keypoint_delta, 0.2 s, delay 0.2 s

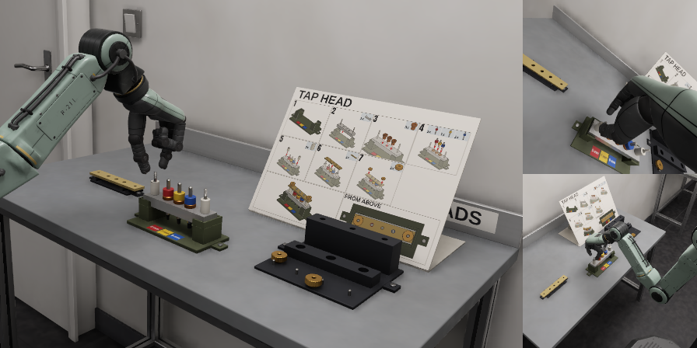R -193 328 1109, 1 100 2, 63 -2 78, 14, tips 21 34 148, 20 78 150, 8 55 78, -13 51 69. Camera 453, 2 29 96, 100 -6 0

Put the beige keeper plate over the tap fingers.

R498483508490499488502501503t498493500i500507499m500498512r500498509
